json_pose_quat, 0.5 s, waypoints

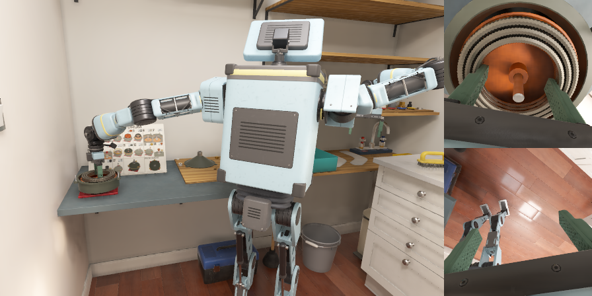R 326 -348 1117, 0 0 -100, 0 -100 0, 110. L -226 785 880, 0 -1 -100, -53 -85 1, 81. Base. Camera -1114 -288 1359, 88 41 -25, 43 -90 3
{"right": {"position": [0.326, -0.348, 1.117], "rotation": [0.001, 1.000, 0.000, 0.000], "gripper": 0.110}, "left": {"position": [-0.226, 0.785, 0.880], "rotation": [0.003, 0.962, -0.273, 0.000], "gripper": 0.081}, "base": [0.000, 0.000, 0.000]}

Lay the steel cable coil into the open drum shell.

{"right": {"rotation": [0.000, 1.000, 0.000, 0.000]}, "left": {"position": [-0.226, 0.786, 0.871], "rotation": [-0.003, 0.961, -0.278, 0.003], "gripper": 0.092}}
